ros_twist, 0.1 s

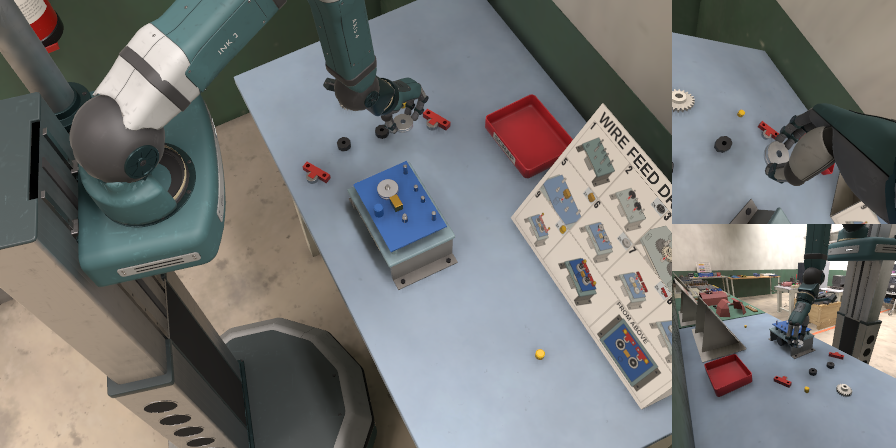R 472 277 965, 0 -1 -100, 84 54 -1, 33, tips 15 22 124, 24 70 125, 6 70 125. Base. Camera 315 -617 2138, -1 51 -86, 98 -18 -12

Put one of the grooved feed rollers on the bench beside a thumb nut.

twist: {linear: {x: 0.003, y: -0.002, z: -0.223}, angular: {x: 0.00, y: 0.00, z: 0.00}}
gripper: {position: 0.018}
thumb: {thumb_x: 0.000, thumb_y: 0.000, thumb_z: 0.000}
index: {index_x: 0.000, index_y: 0.000, index_z: 0.000}
middle: {middle_x: 0.000, middle_y: 0.000, middle_z: 0.000}
cmd_vel: {linear: {x: 0.000, y: 0.000}, angular: {z: 0.00}}
